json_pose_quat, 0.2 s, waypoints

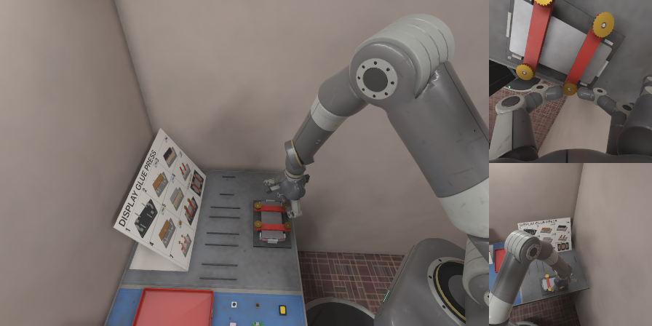R 523 -90 59, 0 0 -100, 90 -44 0, 23, tips 0 -25 157, 30 125 157, 0 21 160, -30 121 160. Base. Camera 274 421 810, 49 -53 -70, -72 -70 3
{"arm": {"position": [0.523, -0.090, 0.059], "rotation": [0.003, 0.848, 0.530, 0.001], "gripper": 0.023, "thumb": [0.000, -0.025, 0.157], "index": [0.030, 0.125, 0.157], "middle": [0.000, 0.021, 0.160], "ring": [-0.030, 0.121, 0.160]}, "base": [0.000, 0.000, 0.000]}

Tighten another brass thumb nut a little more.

{"arm": {"gripper": 0.016, "thumb": [0.000, -0.023, 0.157], "middle": [0.000, 0.016, 0.160], "ring": [-0.030, 0.125, 0.156]}}
